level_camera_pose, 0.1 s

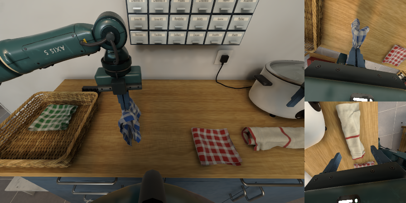R 479 302 273, 0 100 0, -1 0 -100, 90. L -85 278 292, 0 100 1, 99 0 10, 2. Base. Head 0 42. Camera 1357, 0 67 74, 100 0 0
R620575318500600500499500400090 L479569323500600501599500510002 B500500500 E500500

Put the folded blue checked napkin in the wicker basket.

L475566322500600501600500510000
